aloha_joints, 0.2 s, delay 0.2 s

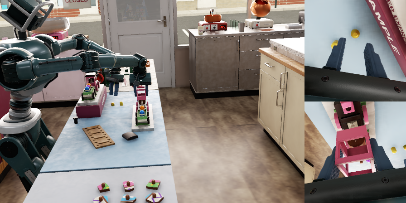R joints 93 -3 -108 49 -59 63 134, 564 95 970, 0 38 -93, -100 0 0, 47. L joints 91 67 -108 105 -82 76 -100, 396 314 914, -15 -14 -98, -70 72 0, 33. Torso joints 430. Base. Camera 591 -1632 1508, 2 95 -32, 100 -3 -5
[1.593, 1.169, -1.880, 1.832, -1.426, 1.323, -1.753, 0.30, 1.628, -0.045, -1.882, 0.854, -1.034, 1.091, 2.340, 0.43, 0.430, 0.000, 0.000, 0.000]

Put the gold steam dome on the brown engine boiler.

[1.593, 1.169, -1.880, 1.832, -1.426, 1.323, -1.753, 0.30, 1.564, -0.058, -1.903, 0.827, -1.054, 1.045, 2.316, 0.40, 0.430, 0.000, 0.000, 0.000]
